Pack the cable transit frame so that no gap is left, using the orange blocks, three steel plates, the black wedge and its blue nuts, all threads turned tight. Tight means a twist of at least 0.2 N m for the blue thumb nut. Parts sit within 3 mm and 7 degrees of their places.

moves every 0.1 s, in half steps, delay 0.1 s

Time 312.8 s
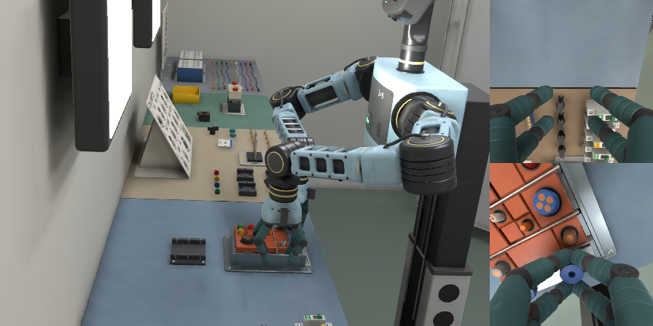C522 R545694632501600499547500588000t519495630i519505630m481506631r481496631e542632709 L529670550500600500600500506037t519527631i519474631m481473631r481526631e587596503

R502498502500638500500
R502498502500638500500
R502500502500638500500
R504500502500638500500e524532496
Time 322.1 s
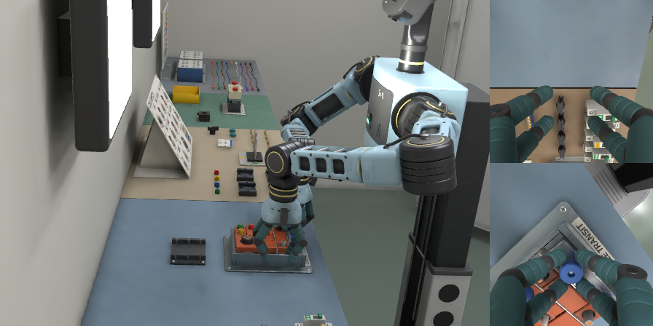C522 R545695632499600500590500457008t519488631i519512631m481512631r481488631e550644709 L529670550500600500600500506037t519527631i519474631m481473631r481526631e587597503

R502498502500366500500
R502498502500366500500
R502500502500366498500
R502500502500364500500
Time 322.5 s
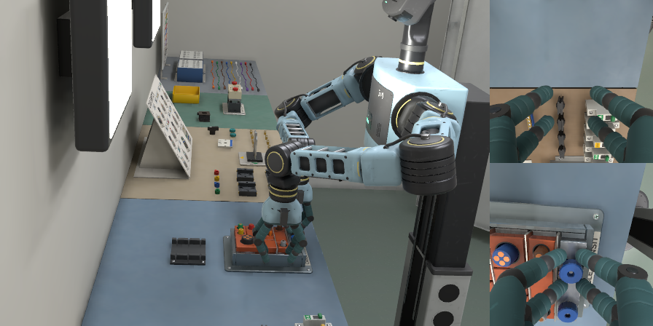C522 R545695632500600500594500533008t519488631i519512631m481513631r481488631e545637709 L529670550500600500600500506037t519527631i519474631m481473631r481526631e587597503

R502498502500364500500
R502498502500364500500
R502498502500366498500
R502500502500366498500
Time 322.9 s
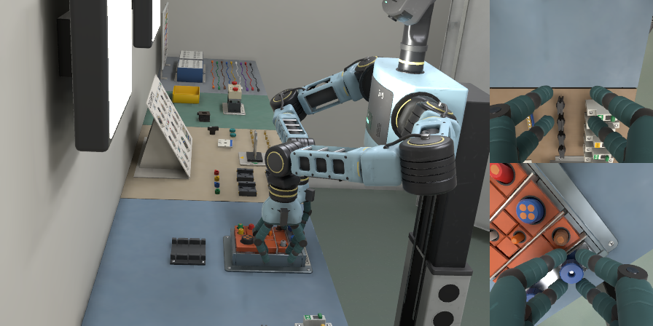C522 R545695632500600500551500586008t519488631i519512631m481513631r481488631e542633708 L529670550500600500600500506037t519527631i519474631m481473631r481526631e587597503

R502500502500366500500
R502498502498364500500
R502498502500364500500
R502498502500364500500
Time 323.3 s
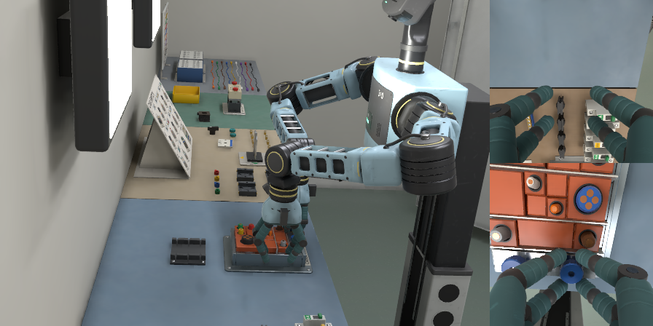C522 R545695632500600500476500597008t519488631i519512631m481513631r481488631e539627707 L529670550500600500600500506037t519527631i519474631m481473631r481526631e587597503

R502500502500366500500
R502500502500366498500
R502498502500364498500
R502498502500364498500e485460487
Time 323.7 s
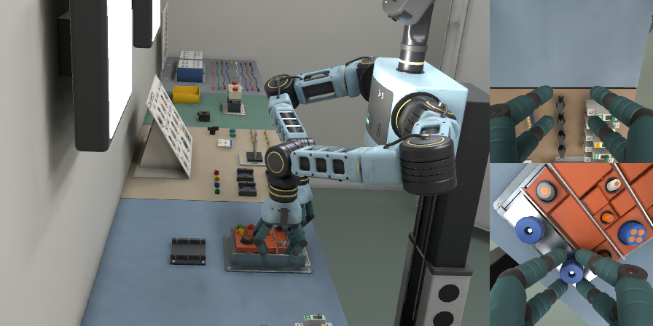C522 R545695632500600501414500551008t519488631i519512631m481513631r481488631e536622706 L529670550500600500600500506037t519527631i519474631m481473631r481526631e587597503

R500498502498364500500
R500500502500366500500
R502500502500366500500t500506500i500496500m500495500r500504500
R502498502500366500500
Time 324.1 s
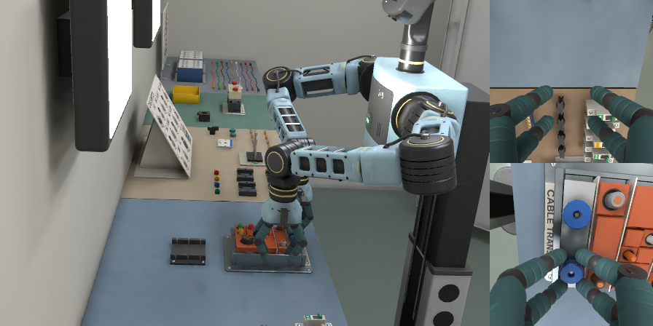C522 R545695632500600501403500475008t519488631i519512631m481512631r481488631e534615703 L529670550500600500600500506037t519527631i519474631m481473631r481526631e587596503

R502498502500366498500t500506500i500496500m500495500r500504500
R502498502500378500500t500504500i500496500m500495500r500504500
R502500502500400500500i500496500m500496500r500504500
R502500502500462500500t500504498i500495498m500495498r500505498
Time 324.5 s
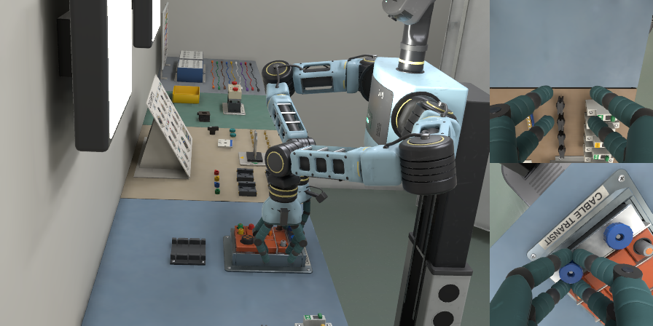C522 R545695632499600501446500416000t519494632i519508631m481507631r481492631e532610701 L529670550500600500600500506037t519527631i519474631m481473631r481526631e587596503

R502500502500528500500t500509496i500487494m500487494r500513494
R502500502500586500500t500513493i500480489m500481489r500519489
R502500502500616500500t500512494i500483491m500483491r500517491
R502498502500632500500t500512493i500481490m500482490r500518490
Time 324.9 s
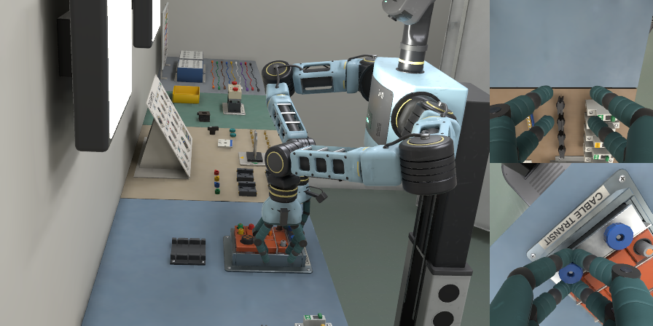C522 R545695632500600501434500425000t519496631i519507631m481505631r481494630e532611701 L529670550500600500600500506037t519527631i519474631m481473631r481526631e587596503

R502498502500636500500
R502498502500638502500t499511494
R502500502500638502500
R502500502500638502500
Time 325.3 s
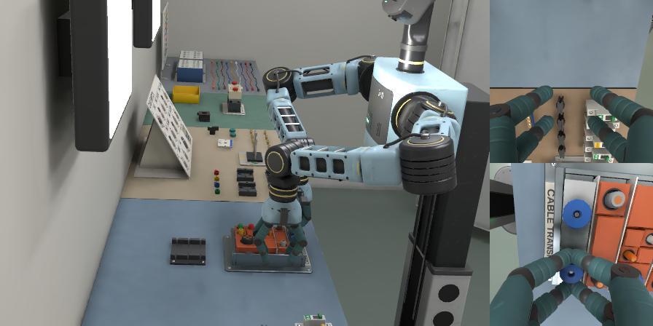C522 R545695632500600501400501494000t519497630i519505630m481504630r481496629e534616703 L529670550500600500600500506037t519527631i519474631m481473631r481526631e587596503

R502500502500638500500m500483490
R502500502500638500500
R502500502500638502500
R502498502500638502500
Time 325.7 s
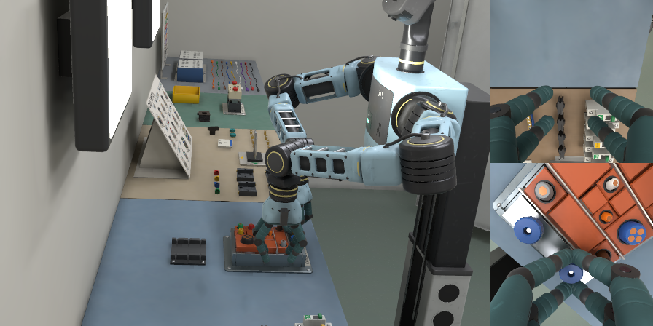C522 R545695632501600500427501568000t519496630i519506631m481504630r481497629e536621706 L529670550500600500600500506037t519527631i519474631m481473631r481526631e587596503

R502498500500640502500t500513494r500515492
R502500502500640500500
R502500502500638500500
R502500502500638500500
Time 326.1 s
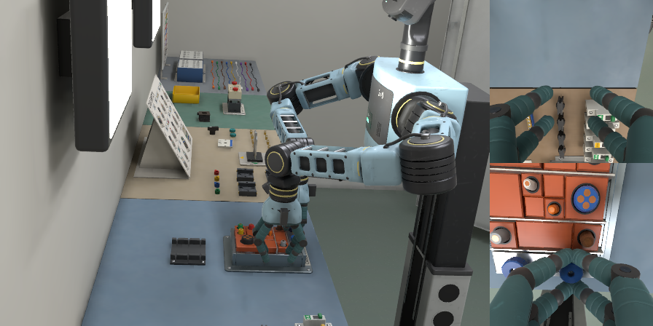C522 R545695632501600500499500600000t519496631i519506631m481505631r481497629e539627707 L529670550500600500600500506037t519527631i519474631m481473631r481526631e587596503

R502500502500638502500
R502500502500638502500
R502500502500638500500
R502500502500638500500e520532501
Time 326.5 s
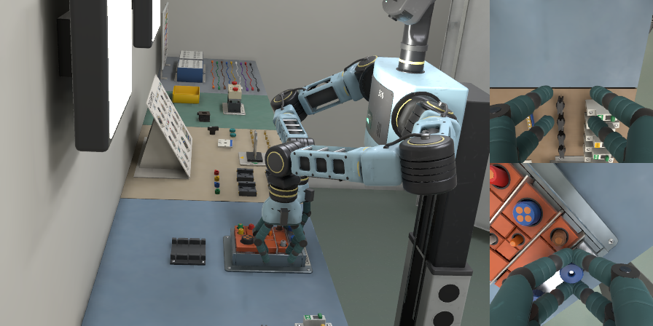C522 R545695632500600499571500571000t519496631i519506631m481505631r481497629e542633709 L529670550500600500600500506037t519527631i519474631m481473631r481526631e587596503

R502500502500638500500
R502500502502638500500
R502498502500638500500
R502500502500638500500
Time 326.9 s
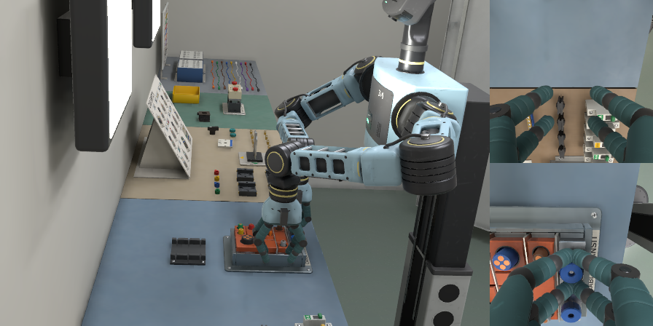C522 R545695632500600500600500498000t519496631i519506631m481505631r481497629e546639709 L529670550500600500600500506037t519527631i519474631m481473631r481526631e587597503

R502500502500638502500
R502500502500638502500
R504500502500636500500
R504498502500626500500
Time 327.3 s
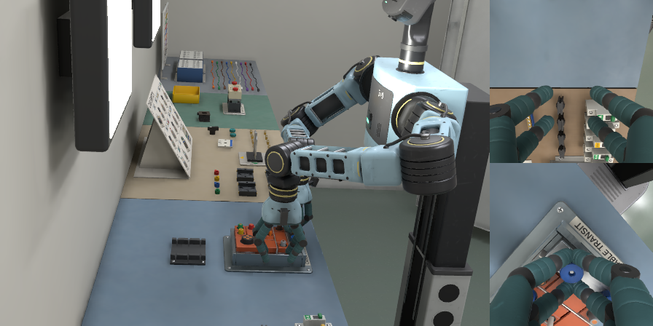C522 R545695632499600500568500427000t519496631i519506631m481505631r481497629e551646708 L529670550500600500600500506037t519527631i519474631m481473631r481526631e587597503

R502498502500608500500
R502500502500572500500
hold
Rt499511495i500484492m500482491r500513494
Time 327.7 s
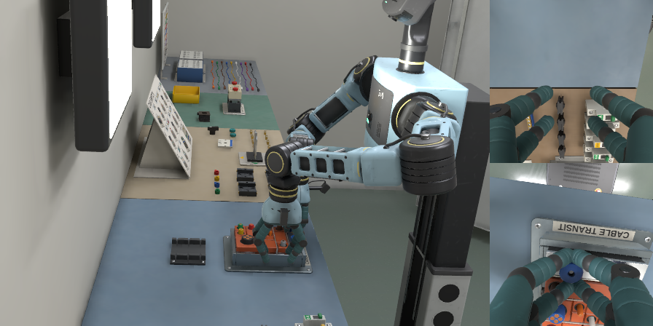C522 R545695632500600500517500401000t519496631i519506631m481507631r481497629e557651707 L529670550500600500600500506037t519527631i519474631m481473631r481526631e587597503

Rt499509496i500487494m500485493r500510495
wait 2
Rt500508496i500488494m500486493r500509495
Rt500502498i500495497m500494496r500502498
Rt500495500i500503500m500502499r500494501
Rt499492500i500505500m500505499r500492501
Rr500493502
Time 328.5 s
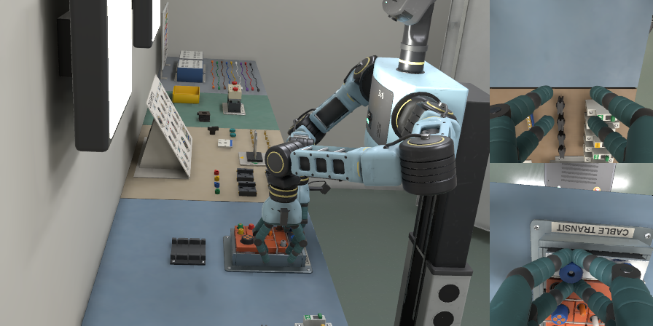C522 R545695632500600500515500401000t519494631i519507631m481508631r481495629e557651707 L529670550500600500600500506037t519527631i519474631m481473631r481526631e587597503

Ri500504500m500503500r500494501
hold
Ri500501500r500499500
R502492502t500499500i500501500m500502500r500499500
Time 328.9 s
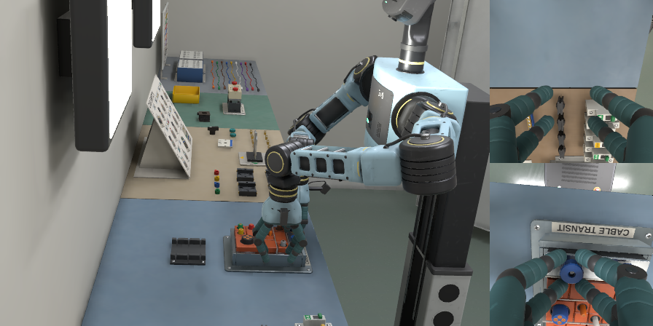C522 R545695632500600500515500401008t518488631i519512631m481512631r481488631e557651707 L529670550500600500600500506037t519527631i519474631m481473631r481526631e587597503

R502480502i500501500
R502474502500484500500t500488500i500512500m500512500r500488500
R502482500500456500500
R502492502500422500500
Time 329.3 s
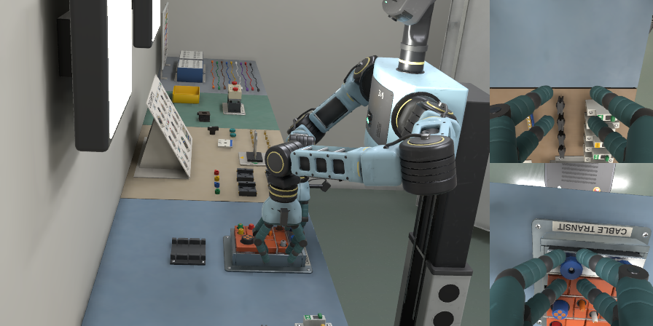C522 R545692632500600500517500401013t518485631i519514631m481515631r481486631e557651707 L529670550500600500600500506037t519527631i519474631m481473631r481526631e587597503

R502498502500394500500
R502498502500376500500m500502500
R502498502500370500500
R502498502500368500500
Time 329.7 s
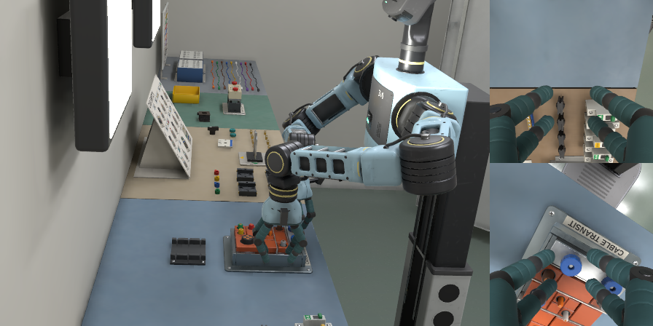C522 R545691632500600500565500424032t518476631i519524631m481524631r481476631e552646708 L529670550500600500600500506037t519527631i519474631m481473631r481526631e587597503

R502500502500366500500
R502500502500366500500
R502500502500366500500
R500498502500366500500
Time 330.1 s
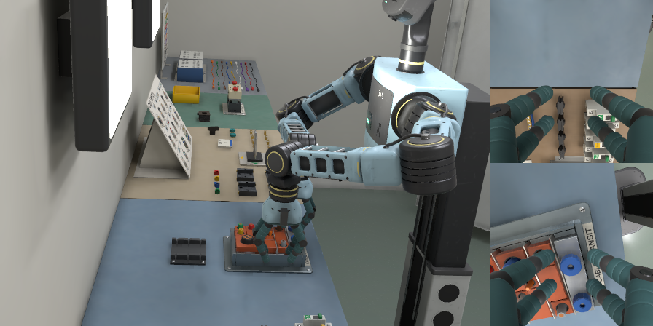C522 R545692632500600500600500491032t518475631i519524631m481524631r481476631e547640709 L529670550500600500600500506037t519527631i519474631m481473631r481526631e587597503

R502498502500366498500
R502498502500368498500
R502498502498368498500
R502500502498366500500
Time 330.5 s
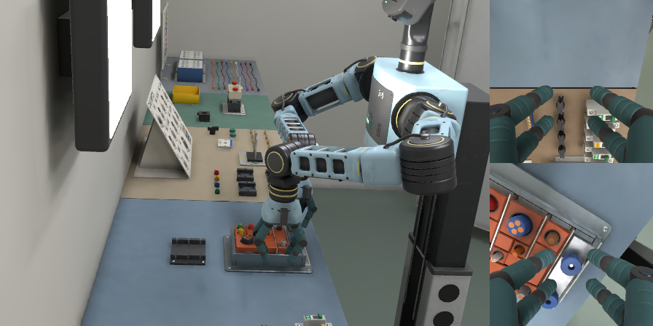C522 R545691632500600500577500564032t518475631i519524631m481524631r481476631e543634708 L529670550500600500600500506037t519527631i519474631m481473631r481526631e587597503

R502500502498366500500
R502500502500366500500
R502498502500366500500
R502498502500374500500
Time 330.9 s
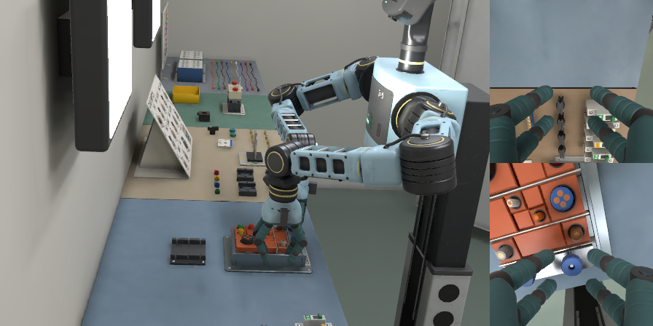C522 R545692632501600500500500600033t518475631i519524631m481524631r481476631e539627708 L529670550500600500600500506037t519527631i519474631m481473631r481526631e587597503

R502498502500386500500
R502498504502414492500
R504496506511450483500
R507494508520478473500
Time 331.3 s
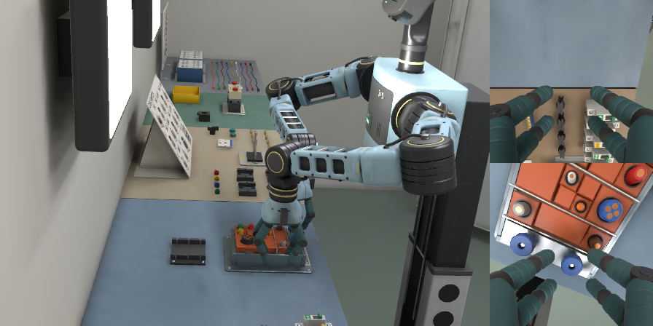C522 R545691632502600502442500582033t518475631i519524631m481524631r481476631e537623706 L529670550500600500600500506037t519527631i519474631m481473631r481526631e587597503

R510492507524494467500
R510492507526500466500
R510492507526500466500
R509498509522500469500
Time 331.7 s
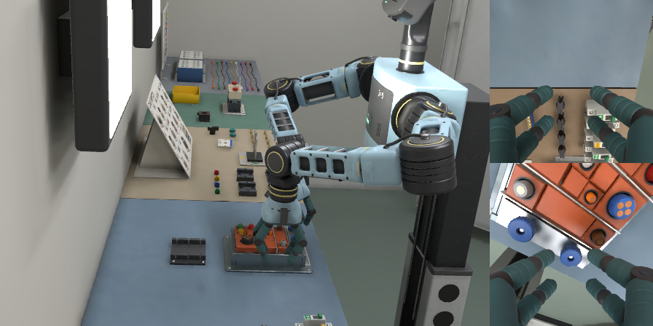C522 R546690633517597514438500578033t518475631i519524631m481524631r481476631e535623701 L529670550500600500600500506037t519527631i519474631m481473631r481526631e587597503

R510504507517500477500
R506512504
R504518504
R502518504502500498500
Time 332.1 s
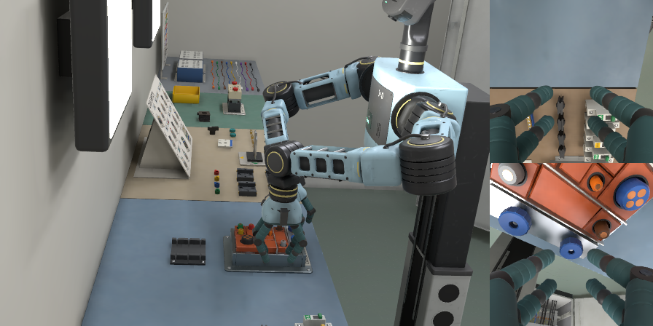C522 R548691634532592525438500578033t518475631i519524631m481524631r481476631e535625696 L529670550500600500600500506037t519527631i519474631m481473631r481526631e587597503

hold
hold
hold
Rt500505500i500495500m500495500r500505500
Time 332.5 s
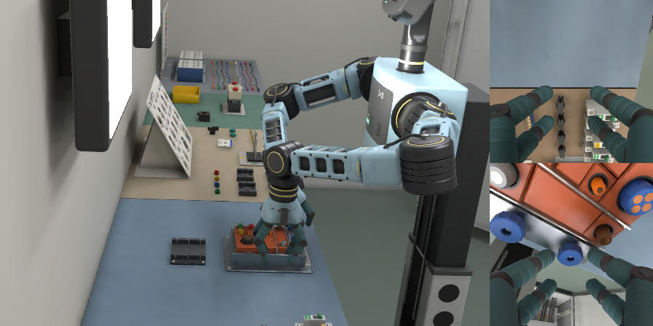C522 R548693635533591526438500578033t518475631i519524631m481524631r481476631e535626695 L529670550500600500600500506037t519527631i519474631m481473631r481526631e587597503

hold
Rr500505500
Rt500505500i500495500m500495500r500505500
Rt501500500i500495500m500495500r500505500
Rt500499500r500505500
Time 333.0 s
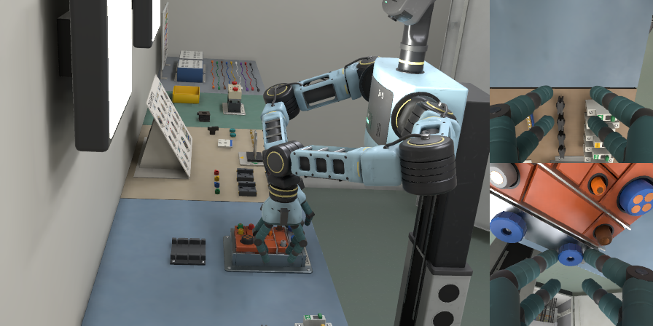C522 R548693635532591526438500578023t518480631i519520631m481519631r481481631e535626695 L529670550500600500600500506037t519527631i519474631m481473631r481526631e587597503

R502500502t500499500i500501500m500495500r500505500
Ri500501500m500495500r500505500
Rr500505500
Rm500495500r500505500
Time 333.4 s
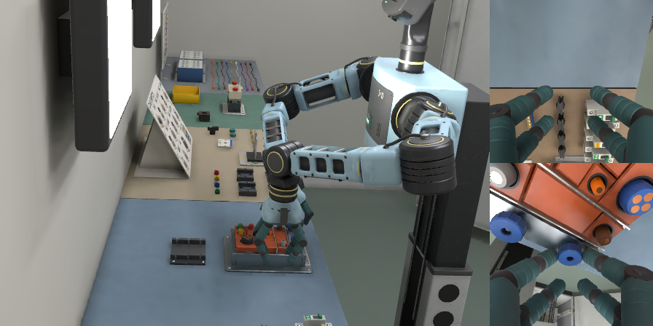C522 R548693635532591526438500578024t518479631i519519631m481514631r481486631e535625695 L529670550500600500600500506037t519527631i519474631m481473631r481526631e587597503

Rm500495500r500505500
Rr500505500
Rm500495500r500505500
Rt500501500i500498500m500499500r500501500
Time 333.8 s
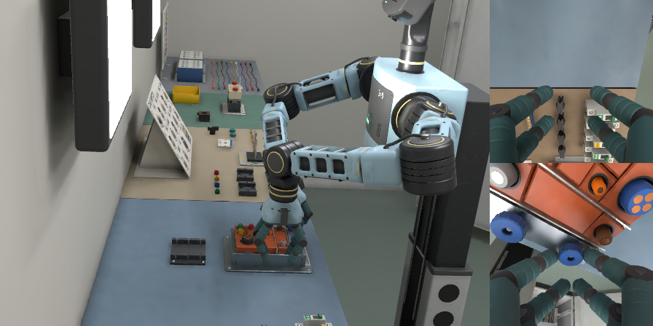C522 R548693634532591526438500578024t518479631i519519631m481508631r481492631e535626695 L529670550500600500600500506037t519527631i519474631m481473631r481526631e587597503

Rt500513495i500481492m500484491r500516491
Rt500524489i500465481m500469478r500531478
Rt500530484i500457471m500462467r500538467
Rt500526487i500462476m500466473r500534473
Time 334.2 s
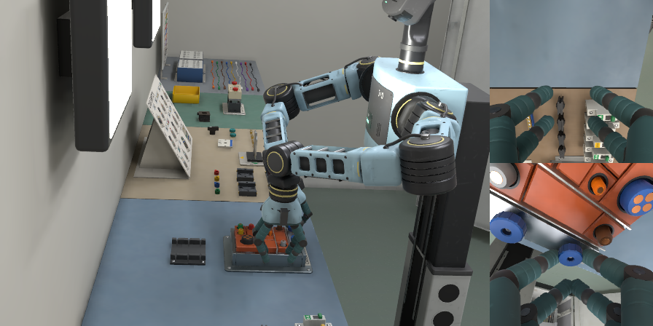C522 R548693635532591526438500578018t518482630i519517630m481505630r481495630e535626695 L529670550500600500600500506037t519527631i519474631m481473631r481526631e587597503

Rt500528485i500459472m500464469r500536469
hold
Rt501523489i500465479m500469477r500531477
Rt501517493i500473486m500476485r500524484
Rt501512496i500480491m500483490r500517490
Rt500515494i500475488m500479487r500521487
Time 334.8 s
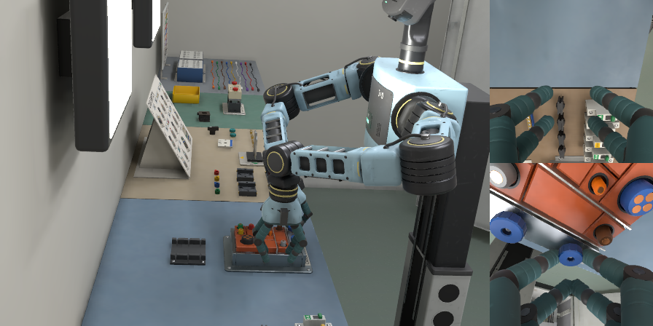C522 R548693635532591526438500578019t519482630i519517630m481505630r481495630e535626695 L529670550500600500600500506037t519527631i519474631m481473631r481526631e587597503

R502500500498504500500t500520491i500469483m500473481r500527481
R502500498498516502500t500523489i500465479m500469477r500531477
R504498498498530502500t500522490i500467481m500470479r500530479
R504498496498540502500t500522489i500465479m500470477r500531477
R504498496500544500500t500525487i500462475m500467473r500534473
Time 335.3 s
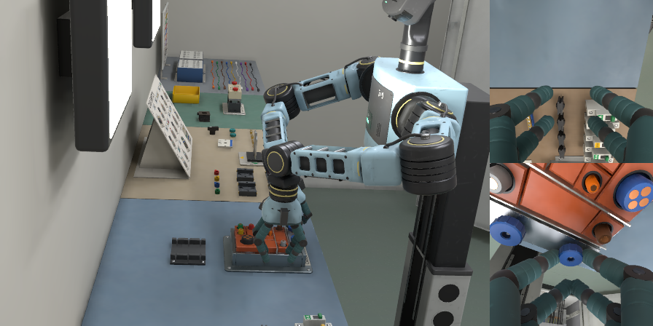C522 R548693634534591522446500584018t518482630i519517630m481505629r481495630e536626696 L529670550500600500600500506037t519527631i519474631m481473631r481526631e587597503

R504498496500546500500t500522489i500465479m500470477r500531477
R502498496500546500500t500519492i500469483m500473482r500527481
R502498496500548500500t501522489i500465479m500470478r500531477
R502498496500546500500t501525487i500462475m500467474r500534473
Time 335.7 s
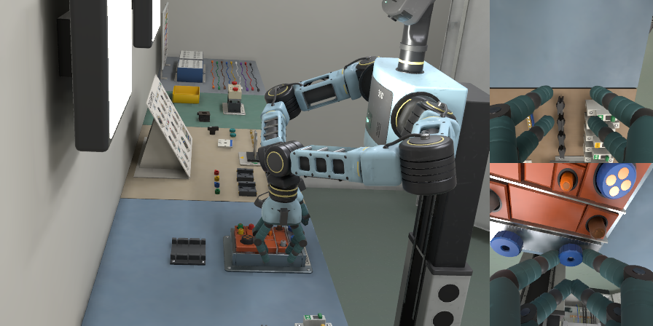C522 R548693633539591512470500595018t518482630i519517630m481505629r481495630e537627700 L529670550500600500600500506037t519527631i519474631m481473631r481526631e587597503

R502498496498548500500t501528486i500459472m500464470r500537469
R502498496498546500500e508498529
R502498496498546502500i500459471
R500498496500546500500
